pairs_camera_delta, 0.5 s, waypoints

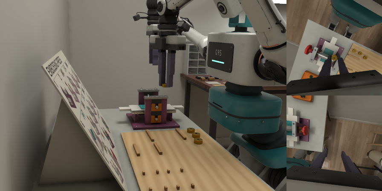R 47 -155 1329, -1 98 21, -19 -21 96, 60. L 80 -44 1026, -2 98 20, 69 16 -70, 24. Base. Camera 1122, 2 -98 -21

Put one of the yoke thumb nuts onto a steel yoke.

R: position x=+0 y=+0 z=+0 rotation rx=-0.2 ry=+0.0 rz=+0.1 | L: position x=-32 y=-10 z=+83 rotation rx=+1.0 ry=-34.2 rz=-7.1 grip=-24 | base forward=+0 left=+0 turn_left=+0.0
